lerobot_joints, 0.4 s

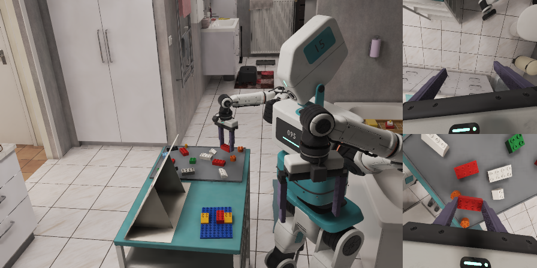R joints 102 137 -100 126 -98 94 -26, 129 -544 72, -1 -1 -100, 26 -97 0, 62. L joints 149 54 -123 75 -63 115 -92, 420 420 400, 0 0 -100, -94 34 0, 128. Torso joints 387. Base. Camera 972 1015 1016, -37 -82 -44, -90 43 -6
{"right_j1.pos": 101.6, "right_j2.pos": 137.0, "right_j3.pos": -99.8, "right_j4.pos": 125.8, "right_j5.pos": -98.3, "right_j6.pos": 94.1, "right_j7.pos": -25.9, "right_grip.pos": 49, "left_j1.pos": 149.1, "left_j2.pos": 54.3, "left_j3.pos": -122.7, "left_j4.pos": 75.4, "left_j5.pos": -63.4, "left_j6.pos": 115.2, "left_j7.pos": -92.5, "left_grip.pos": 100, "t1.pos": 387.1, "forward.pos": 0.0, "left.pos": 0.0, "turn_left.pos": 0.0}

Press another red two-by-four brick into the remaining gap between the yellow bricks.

{"right_j1.pos": 103.3, "right_j2.pos": 124.4, "right_j3.pos": -104.3, "right_j4.pos": 135.6, "right_j5.pos": -97.3, "right_j6.pos": 94.8, "right_j7.pos": 3.7, "right_grip.pos": 41, "left_j1.pos": 149.1, "left_j2.pos": 54.2, "left_j3.pos": -122.7, "left_j4.pos": 75.3, "left_j5.pos": -63.4, "left_j6.pos": 115.2, "left_j7.pos": -92.5, "left_grip.pos": 100, "t1.pos": 386.6, "forward.pos": 0.0, "left.pos": 0.0, "turn_left.pos": 0.0}
